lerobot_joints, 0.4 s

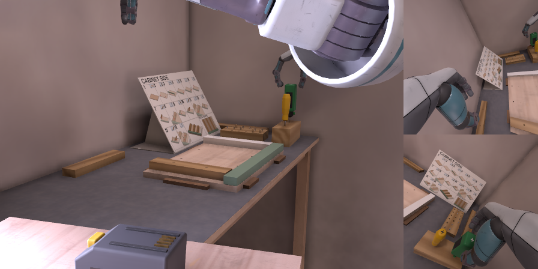R joints 122 65 -103 83 102 -50 -12, 816 -458 1082, 0 -1 -100, 89 46 0, 66, tips 21 15 153, 30 101 155, 6 101 155. L joints 144 59 -102 101 97 -68 19, 732 278 1314, 0 1 -100, -91 41 0, 46, tips 21 -25 153, 29 -91 154, 6 -92 155. Torso joints 486. Base. Camera -449 855 1259, 80 -56 -21, -57 -82 0
{"right_j1.pos": 122.4, "right_j2.pos": 64.6, "right_j3.pos": -103.0, "right_j4.pos": 82.9, "right_j5.pos": 101.9, "right_j6.pos": -50.5, "right_j7.pos": -12.4, "right_grip.pos": 55, "right_thumb_x.pos": 21.3, "right_thumb_y.pos": 14.8, "right_thumb_z.pos": 153.5, "right_index_x.pos": 29.6, "right_index_y.pos": 100.7, "right_index_z.pos": 154.8, "right_middle_x.pos": 6.0, "right_middle_y.pos": 101.1, "right_middle_z.pos": 154.8, "left_j1.pos": 144.0, "left_j2.pos": 59.3, "left_j3.pos": -101.6, "left_j4.pos": 101.0, "left_j5.pos": 96.9, "left_j6.pos": -67.6, "left_j7.pos": 19.2, "left_grip.pos": 39, "left_thumb_x.pos": 21.4, "left_thumb_y.pos": -24.7, "left_thumb_z.pos": 153.4, "left_index_x.pos": 29.5, "left_index_y.pos": -91.4, "left_index_z.pos": 154.3, "left_middle_x.pos": 6.3, "left_middle_y.pos": -91.7, "left_middle_z.pos": 154.5, "t1.pos": 485.6, "forward.pos": 0.0, "left.pos": 0.0, "turn_left.pos": 0.0}

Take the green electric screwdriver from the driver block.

{"right_j1.pos": 119.1, "right_j2.pos": 64.5, "right_j3.pos": -105.6, "right_j4.pos": 82.9, "right_j5.pos": 102.3, "right_j6.pos": -44.5, "right_j7.pos": -13.4, "right_grip.pos": 56, "right_thumb_x.pos": 21.5, "right_thumb_y.pos": 14.8, "right_thumb_z.pos": 153.5, "right_index_x.pos": 29.5, "right_index_y.pos": 100.9, "right_index_z.pos": 154.8, "right_middle_x.pos": 6.0, "right_middle_y.pos": 100.7, "right_middle_z.pos": 154.8, "left_j1.pos": 144.1, "left_j2.pos": 59.4, "left_j3.pos": -101.6, "left_j4.pos": 101.1, "left_j5.pos": 97.0, "left_j6.pos": -67.7, "left_j7.pos": 19.2, "left_grip.pos": 39, "left_thumb_x.pos": 21.9, "left_thumb_y.pos": -24.3, "left_thumb_z.pos": 153.3, "left_index_x.pos": 29.5, "left_index_y.pos": -91.4, "left_index_z.pos": 154.3, "left_middle_x.pos": 6.3, "left_middle_y.pos": -91.7, "left_middle_z.pos": 154.5, "t1.pos": 484.8, "forward.pos": 0.1, "left.pos": 0.0, "turn_left.pos": 0.0}
